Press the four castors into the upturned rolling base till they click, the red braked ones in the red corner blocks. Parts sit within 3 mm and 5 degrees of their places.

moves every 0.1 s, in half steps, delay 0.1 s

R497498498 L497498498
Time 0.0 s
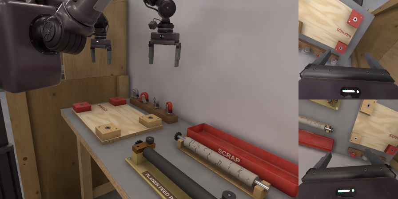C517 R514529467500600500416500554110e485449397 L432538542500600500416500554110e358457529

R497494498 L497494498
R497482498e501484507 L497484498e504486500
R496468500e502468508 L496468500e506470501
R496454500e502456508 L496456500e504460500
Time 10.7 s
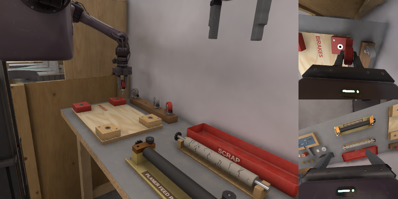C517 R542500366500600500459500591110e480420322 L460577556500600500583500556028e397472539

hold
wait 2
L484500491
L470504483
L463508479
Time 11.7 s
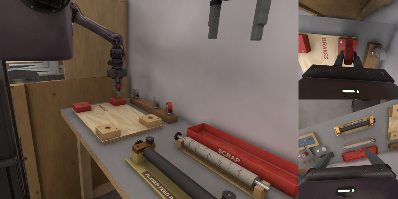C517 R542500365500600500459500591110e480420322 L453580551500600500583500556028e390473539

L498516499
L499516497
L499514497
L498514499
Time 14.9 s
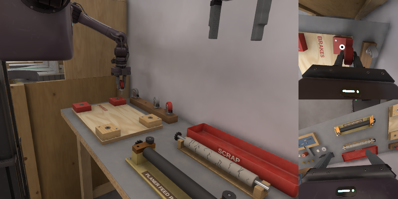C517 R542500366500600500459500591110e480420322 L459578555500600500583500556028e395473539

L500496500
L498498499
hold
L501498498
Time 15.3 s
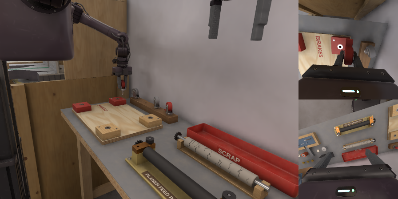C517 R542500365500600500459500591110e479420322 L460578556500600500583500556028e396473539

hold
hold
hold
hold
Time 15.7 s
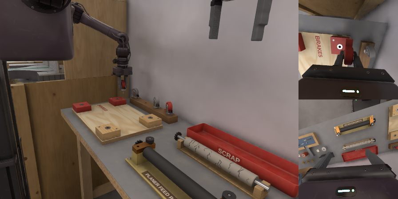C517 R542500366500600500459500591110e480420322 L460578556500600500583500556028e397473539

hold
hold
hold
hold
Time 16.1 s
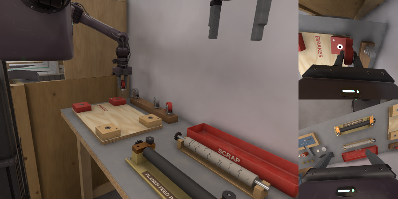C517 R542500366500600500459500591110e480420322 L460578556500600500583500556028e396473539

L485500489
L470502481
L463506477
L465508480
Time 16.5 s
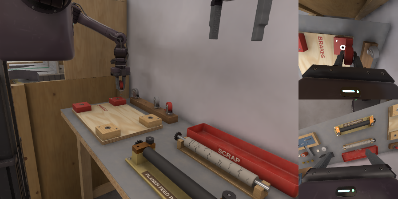C517 R542500366500600500459500591110e480420322 L456578554500600500583500556028e393474539

L476510486
L489512491
L496514495
L499516497
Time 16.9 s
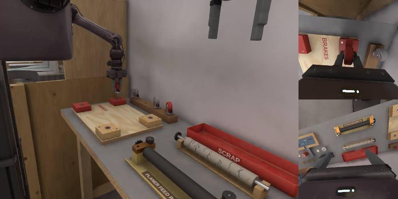C517 R542500366500600500459500591110e480420322 L452581551500600500583500556028e389474539

L498516499
L497514498
L499514497
L498514499
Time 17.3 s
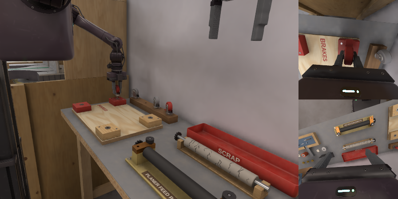C517 R542500366500600500459500591110e480420322 L452585551500600500583500556028e390475539

L498512499
L499510497
L499508497
L497508498
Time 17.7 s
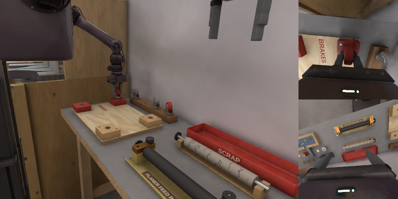C517 R542500366500600500459500591110e480420322 L452588551500600500583500556028e392476539

L497510498
L497512498
L497518498
L497524498
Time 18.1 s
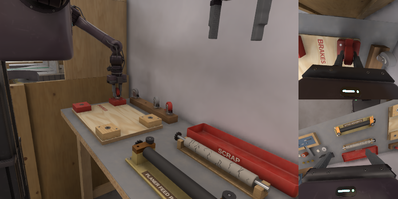C517 R542500365500600500459500591110e480420322 L452589551500600501583499556028e393477539

L497528498
L497532498
L497534498
L497528498
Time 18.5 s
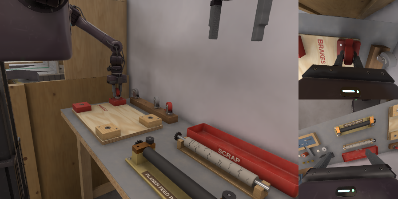C517 R542500365500600500459500591110e480420322 L452589551500600501582500557028e394477539

L497510498
L497492498
L497488498
hold
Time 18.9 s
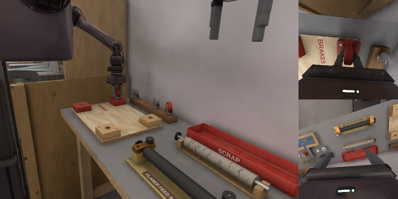C517 R542500366500600500459500591110e480420323 L452589551500600501583500557028e393477539

hold
hold
hold
hold
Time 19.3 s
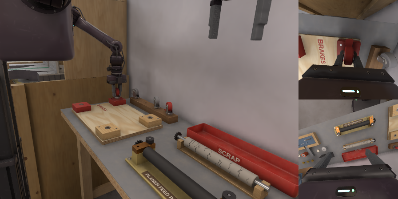C517 R542500366500600500459500591110e479420322 L452589551500600501582500557028e392477539

L502488497498502499514
hold
hold
L499490497
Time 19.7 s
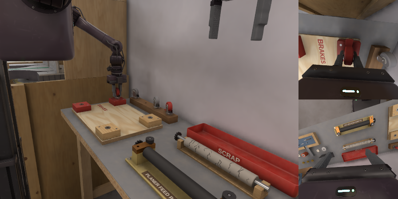C517 R542500366500600500459500591110e479420322 L453589551500600501583500557034e392477539

hold
hold
L498498499500500500518
L498476499
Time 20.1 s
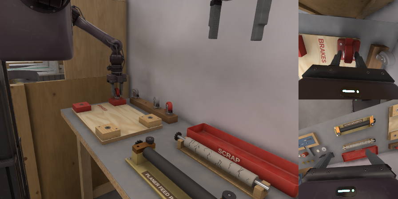C517 R542500365500600500459500591110e480420322 L452588551500600500583500556048e392476539

L498448499
L503422499500498500500
L513412505499494502500
L545436523499484502500e543482506
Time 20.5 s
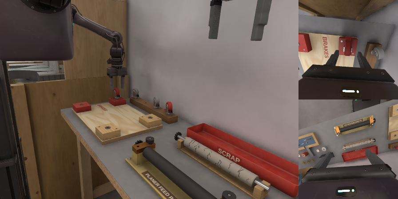C517 R542500366500600500459500591110e480420322 L453575552500600500582500557060e388474539

L577474539500472500500e587484505
L594496546502468501500
L592506545502468501500
L575514538500472500500
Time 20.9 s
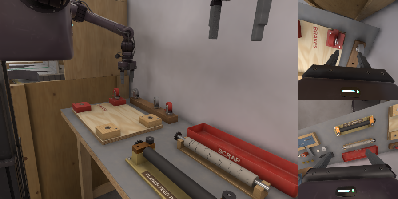C517 R542500366500600500459500591110e480420322 L470570560500600500569500573060e402472539

L553522528501480498500
L527522513501488498500
L505518503
L498512499
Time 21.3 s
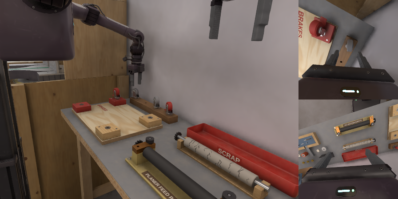C517 R542500365500600500459500591110e479420322 L480575566500600500558501581060e418475536

L497508498
hold
hold
hold
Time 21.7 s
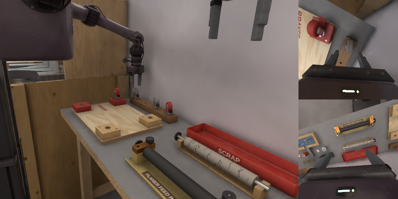C517 R542500366500600500459500591110e480420322 L480577566500600500558500581060e419476536

hold
hold
hold
L498518499500500500494
L499540502500500500488
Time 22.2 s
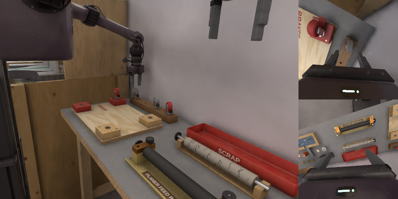C517 R542500365500600500459500591110e479420322 L480576566500600500559500581060e419476536

L499554502
L498556503500500500482
L498550503
L499538502
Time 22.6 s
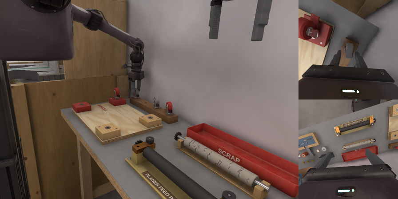C517 R542500366500600500459500591110e480420322 L480587567500600500559501581042e423482534

L497520501
hold
hold
L497496496500500500460
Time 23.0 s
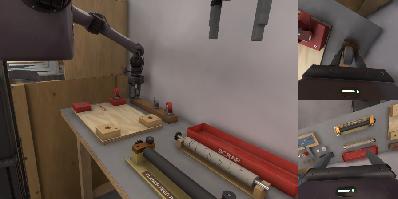C517 R542500365500600500459500591110e479420322 L480593567500600500559500581042e425486533

L497498496500500500460
L499498497500500500460
L498498499500500500462
hold
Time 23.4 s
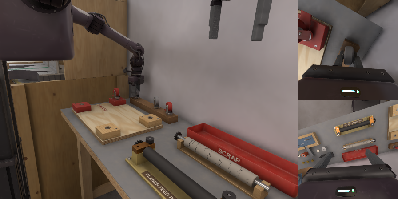C517 R542500365500600500459500591110e479420322 L481593567500600499559501581028e425486533

L497498498
L497494498
L497474498
L499448497
L497428496e483460509
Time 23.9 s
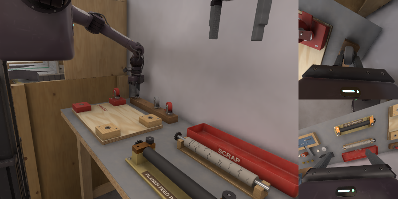C517 R542500366500600500459500591110e479420322 L480591567500600499559501581027e424484533

L496418491e481456510
L494420467500502500500e471456511
L490434437500506500500
L486464412500508500500
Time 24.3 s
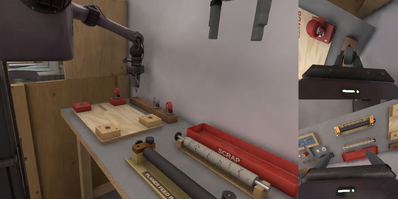C517 R542500366500600500459500591110e479420322 L480575564500600500559500581027e417475537

L484492397500508500500
L483504392500510500500
L483506392500510500500
L483506392499510502500
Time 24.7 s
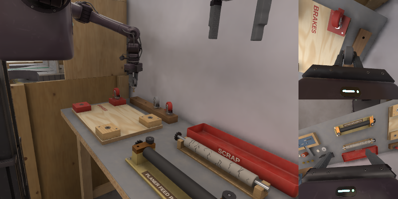C517 R542500365500600500459500591110e480420322 L477571543500600501564499577027e409473538

L485506393497510501500
L483506392498508499500e517502498
L483506392500508500500
L485504393500510500500
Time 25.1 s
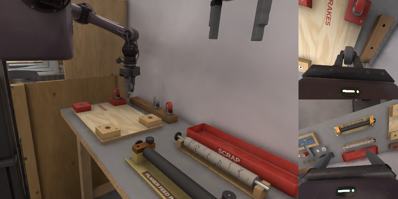C517 R542500365500600500459500591110e480420322 L474573520500600500569500572027e409474539

L483506392500510500500
L483506392498510499500
L483506392498510499500e558508482
L482506393500510500500
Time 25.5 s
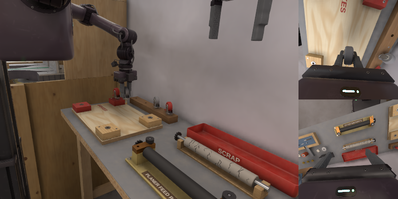C517 R542500365500600500459500591110e480420322 L470574496500600500575500567027e416476537

L484506394500508500500
L483506392499508502500
L484504394499510502500e583516455
L485504404498510499500e580502448
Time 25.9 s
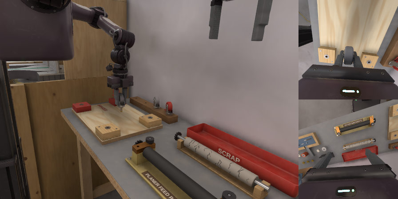C517 R542500365500600500459500591110e480420322 L467576472500600500579500561027e432480530

L486504419498508499500e570494450
L488502445
L492500470500502500500
L496500486
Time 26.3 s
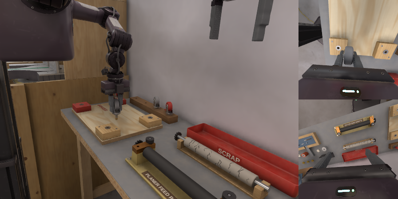C517 R542500365500600500459500591110e480420322 L464577454500600500582500557027e447480520

L497500494
hold
hold
hold
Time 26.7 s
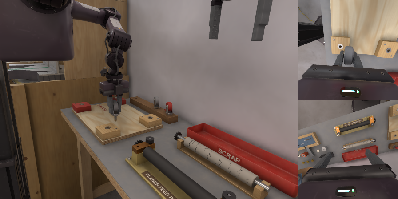C517 R542500365500600500459500591110e480420322 L464577452500600500582500557027e449481518

hold
hold
hold
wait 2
L483502493
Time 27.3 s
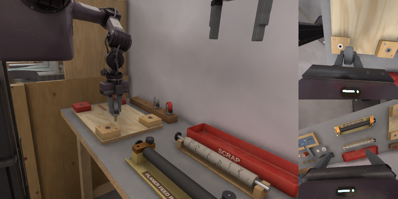C517 R542500365500600500459500591110e480420322 L464577452500600500583500556027e449481518

L469506485
L465510480
L469512482
L475514488
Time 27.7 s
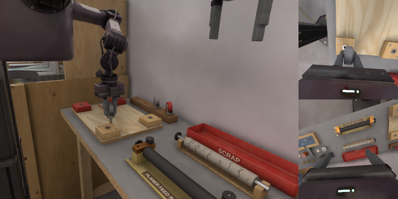C517 R542500365500600500459500591110e480420322 L459579449500600500583500556027e450483517

L487512495
L496514500
L497516501
L496516503
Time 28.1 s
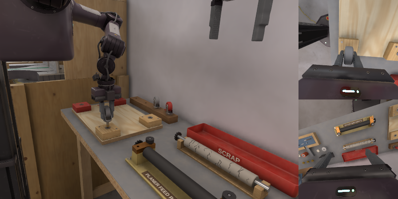C517 R542500365500600500459500591110e480420322 L457583448500600500583500556027e450486516

L497516501
L497516501
L497514501
L497512501
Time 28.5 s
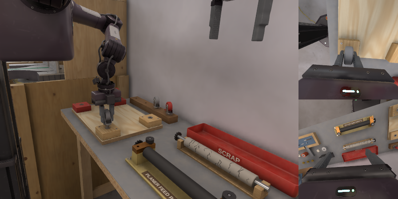C517 R542500365500600500459500591110e480420322 L456587448500600500583500556027e450489515

L497512501
L497512501
L497512501
L497512501
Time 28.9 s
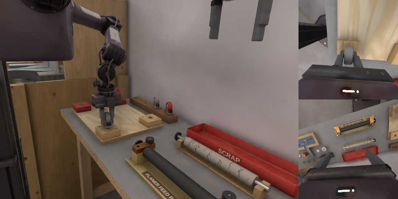C517 R542500365500600500459500591110e480420322 L456589448500600500583500556027e450490515

L497518501
L497524501
L497526501
L497528501
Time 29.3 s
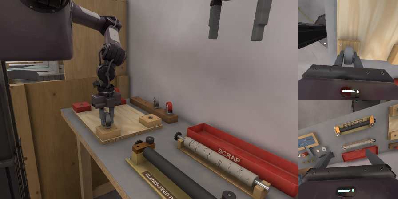C517 R542500365500600500459500591110e480420322 L456589448500600500583500556028e450491515

L497524501
L497508501e503498499
L497492501
L497490501
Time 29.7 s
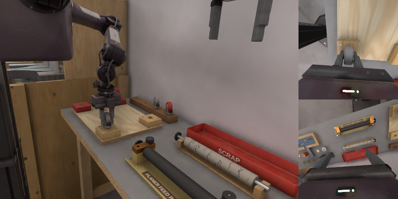C517 R542500365500600500459500591110e480420322 L456590448500600500583500556028e450490515

L497488501
hold
L496490500
hold
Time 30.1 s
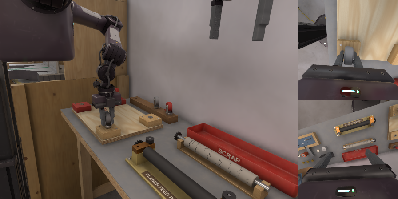C517 R542500365500600500459500591110e479420322 L456589448500600500583500556027e450490515

L498492499500500500515
hold
hold
hold
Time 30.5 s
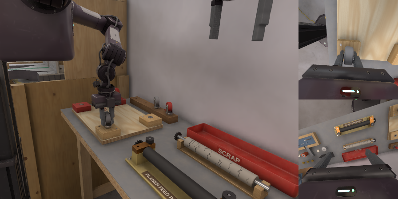C517 R542500365500600500459500591110e480420322 L457589448500600500583500556027e450490515

L496492500
hold
L496498503502500501517
L498476503
